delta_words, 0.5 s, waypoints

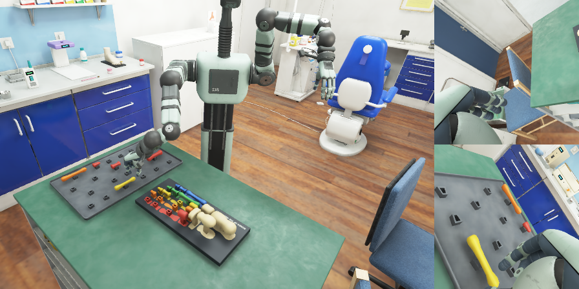R -302 694 846, -1 100 0, -93 -1 37, 13, tips 13 21 105, 13 58 105, 5 36 62, -8 34 55. L 419 368 985, 0 100 0, -4 0 100, 81, tips 13 10 103, 18 -89 104, 3 -89 105, -11 -90 102. Base. Camera 796, 3 54 84, 100 -5 0

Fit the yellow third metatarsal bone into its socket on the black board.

R left 49 down 26 away 18 cw 18 tipright 1 open 1t500500500i500500500m500500499r500500500 L right 0 B500500500
